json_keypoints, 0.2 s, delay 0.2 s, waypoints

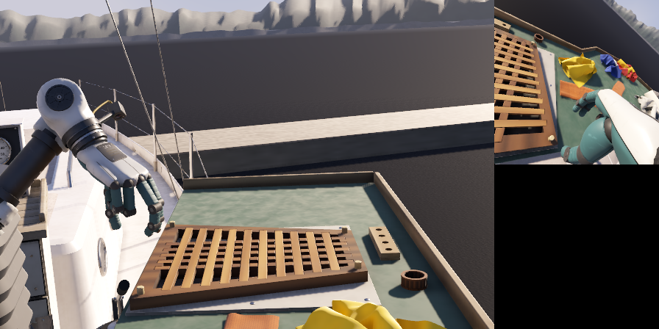R 421 -391 146, 4 1 -100, 75 -66 3, 61, tips 14 9 124, 24 85 125, 6 84 125, -10 40 64, -22 40 58. Base. Camera 448 -1380 448, 16 96 -21, 98 -17 -5
{"arm": {"points": [415.4, -391.7, 266.4, 390.7, -364.0, 145.4, 450.9, -417.5, 147.6], "thumb": [14.5, 8.9, 124.3], "index": [23.9, 84.5, 125.1], "middle": [6.4, 84.4, 124.9], "ring": [-9.9, 40.4, 64.4], "little": [-21.9, 39.8, 58.3]}, "base": [0.0, 0.0, 0.000]}

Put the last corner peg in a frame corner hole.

{"arm": {"points": [415.7, -391.4, 280.7, 390.6, -363.5, 159.8, 450.9, -417.1, 161.9], "thumb": [14.6, 8.7, 124.0], "index": [23.9, 84.7, 125.1], "middle": [6.4, 84.6, 125.0], "ring": [-9.9, 40.5, 65.7], "little": [-20.9, 38.8, 59.7]}, "base": [-0.1, 0.1, -0.001]}
